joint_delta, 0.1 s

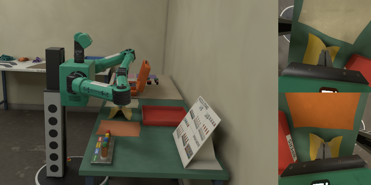R joints 91 42 -86 138 -86 93 -5, 366 -133 91, 0 0 -100, -98 -18 0, 2. L joints 109 31 -103 134 -81 77 21, 366 82 91, 1 0 -100, 98 18 1, 2. Torso joints 514. Base. Camera 433 -2031 713, 3 97 -26, 100 -2 5

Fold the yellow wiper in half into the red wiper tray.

R518499520497533512500499 L516503521496532514492498 B500500500
